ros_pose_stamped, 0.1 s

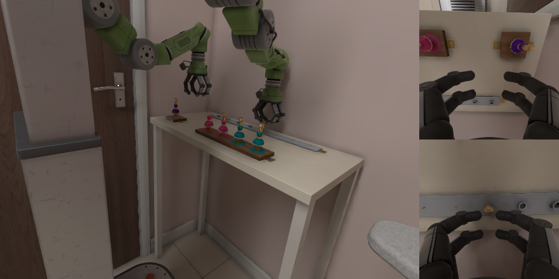R 630 -5 41, 0 0 -100, 1 100 0, 21, tips 19 -19 131, 18 18 131, -18 18 130, -18 -18 131. L 447 262 123, 0 0 -100, 1 100 0, 45, tips 18 30 131, 18 -31 131, -18 -31 131, -18 31 131. Base. Camera -159 -523 257, 63 70 -32, 76 -65 7
right_pose: {position: {x: 0.6300, y: -0.0051, z: 0.0406}, orientation: {x: -0.004, y: -1.000, z: 0.000, w: 0.001}}
right_gripper: {position: 0.0209}
right_thumb: {thumb_x: 0.0188, thumb_y: -0.0186, thumb_z: 0.1308}
right_index: {index_x: 0.0184, index_y: 0.0182, index_z: 0.1310}
right_middle: {middle_x: -0.0184, middle_y: 0.0182, middle_z: 0.1302}
right_ring: {ring_x: -0.0184, ring_y: -0.0185, ring_z: 0.1305}
left_pose: {position: {x: 0.4473, y: 0.2618, z: 0.1227}, orientation: {x: -0.005, y: -1.000, z: 0.001, w: 0.001}}
left_gripper: {position: 0.0452}
left_thumb: {thumb_x: 0.0185, thumb_y: 0.0305, thumb_z: 0.1310}
left_index: {index_x: 0.0184, index_y: -0.0307, index_z: 0.1310}
left_middle: {middle_x: -0.0184, middle_y: -0.0306, middle_z: 0.1307}
left_ring: {ring_x: -0.0184, ring_y: 0.0306, ring_z: 0.1307}
base: {forward: 0.0000, left: 0.0000, turn_left: 0.000}

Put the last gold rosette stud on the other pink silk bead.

right_pose: {position: {x: 0.6286, y: -0.0051, z: 0.0307}, orientation: {x: -0.004, y: -1.000, z: 0.000, w: 0.001}}
right_index: {index_x: 0.0184, index_y: 0.0181, index_z: 0.1310}
right_middle: {middle_x: -0.0184, middle_y: 0.0183, middle_z: 0.1302}
right_ring: {ring_x: -0.0184, ring_y: -0.0178, ring_z: 0.1302}
left_pose: {position: {x: 0.4469, y: 0.2619, z: 0.1229}, orientation: {x: -0.005, y: -1.000, z: 0.001, w: 0.000}}
left_gripper: {position: 0.0456}
left_thumb: {thumb_x: 0.0185, thumb_y: 0.0303, thumb_z: 0.1310}
left_index: {index_x: 0.0184, index_y: -0.0309, index_z: 0.1309}
left_middle: {middle_x: -0.0184, middle_y: -0.0308, middle_z: 0.1306}
left_ring: {ring_x: -0.0184, ring_y: 0.0303, ring_z: 0.1306}
base: {forward: 0.0001, left: 0.0000, turn_left: 0.000}
